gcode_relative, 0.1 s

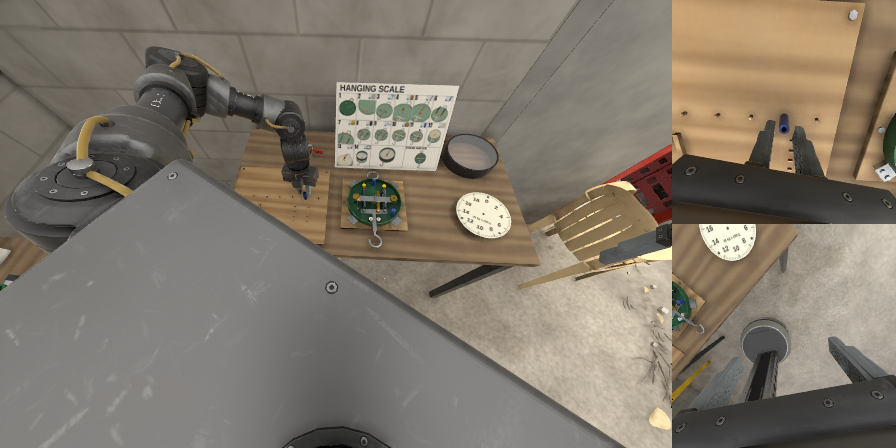R 421 -301 408, 0 0 -100, 0 -100 0, 110. L 431 401 49, 0 0 -100, 36 -93 0, 24. Base. Head 34 63. Camera 102 36 725, 37 26 -89, 56 -83 0

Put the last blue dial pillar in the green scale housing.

T2 G91 G1 X0.2 Y-0.3 Z-5.6
